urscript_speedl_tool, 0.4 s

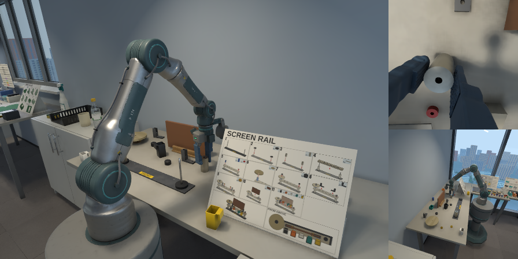R 25 536 1070, 0 100 0, 81 0 58, 37. Base. Camera 588, -2 34 94, 100 7 0

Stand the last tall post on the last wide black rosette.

speedl(in_tool([-0.014, -0.044, -0.102, 0.00, 0.00, 0.00]), a=5)
rq_move(175)
set_base([0.000, 0.000, 0.000])
